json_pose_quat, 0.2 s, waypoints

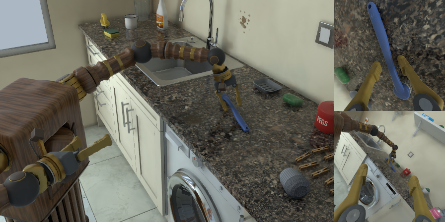R 333 -110 1129, 24 97 -6, 90 -19 39, 100. L 616 492 947, 38 -4 -92, -86 -39 -34, 42. Camera 733 -696 1640, -27 81 -53, 95 31 -1
{"right": {"position": [0.333, -0.110, 1.129], "rotation": [0.307, -0.471, -0.556, -0.612], "gripper": 0.100}, "left": {"position": [0.616, 0.492, 0.947], "rotation": [0.090, -0.815, 0.546, -0.174], "gripper": 0.042}}

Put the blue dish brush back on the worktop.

{"right": {"rotation": [0.306, -0.472, -0.556, -0.612]}, "left": {"position": [0.613, 0.492, 0.954]}}
